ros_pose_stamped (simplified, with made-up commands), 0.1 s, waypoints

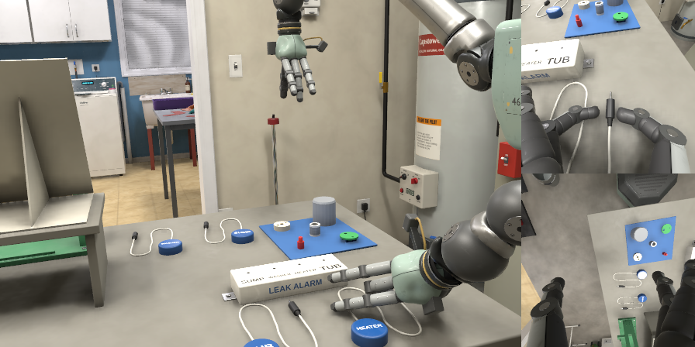R 519 -395 315, 0 0 -100, 0 100 0, 126, tips 0 -76 145, 23 103 129, 0 74 147, -23 103 129. L 504 114 7, 6 -77 -64, -99 4 -14, 22, tips 0 20 128, 23 -103 129, 0 -19 130, -23 -103 129. Base. Camera 856 758 391, -20 -95 -23, -97 22 -4
right_pose: {position: {x: 0.5195, y: -0.3952, z: 0.3147}, orientation: {x: 0.000, y: -1.000, z: 0.000, w: 0.001}}
right_gripper: {position: 0.1261}
right_thumb: {thumb_x: 0.0000, thumb_y: -0.0755, thumb_z: 0.1450}
right_index: {index_x: 0.0230, index_y: 0.1028, index_z: 0.1289}
right_middle: {middle_x: 0.0000, middle_y: 0.0736, middle_z: 0.1467}
right_ring: {ring_x: -0.0230, ring_y: 0.1027, ring_z: 0.1289}
left_pose: {position: {x: 0.5037, y: 0.1139, z: 0.0067}, orientation: {x: 0.604, y: -0.674, z: 0.338, w: 0.257}}
left_gripper: {position: 0.0217}
left_thumb: {thumb_x: 0.0000, thumb_y: 0.0203, thumb_z: 0.1282}
left_index: {index_x: 0.0230, index_y: -0.1025, index_z: 0.1291}
left_middle: {middle_x: 0.0000, middle_y: -0.0191, middle_z: 0.1301}
left_ring: {ring_x: -0.0230, ring_y: -0.1025, ring_z: 0.1291}
base: {forward: 0.0000, left: 0.0000, turn_left: 0.000}

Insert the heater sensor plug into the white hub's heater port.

right_pose: {position: {x: 0.5205, y: -0.3958, z: 0.3142}, orientation: {x: 0.000, y: -1.000, z: 0.000, w: 0.001}}
right_thumb: {thumb_x: 0.0000, thumb_y: -0.0753, thumb_z: 0.1451}
right_index: {index_x: 0.0230, index_y: 0.1023, index_z: 0.1287}
right_ring: {ring_x: -0.0230, ring_y: 0.1023, ring_z: 0.1287}
left_pose: {position: {x: 0.5039, y: 0.1153, z: 0.0031}, orientation: {x: 0.603, y: -0.676, z: 0.338, w: 0.255}}
left_gripper: {position: 0.0140}
left_thumb: {thumb_x: 0.0000, thumb_y: 0.0164, thumb_z: 0.1292}
left_index: {index_x: 0.0230, index_y: -0.1031, index_z: 0.1294}
left_middle: {middle_x: 0.0000, middle_y: -0.0152, middle_z: 0.1311}
left_ring: {ring_x: -0.0230, ring_y: -0.1031, ring_z: 0.1295}
base: {forward: -0.0005, left: -0.0001, turn_left: 0.000}
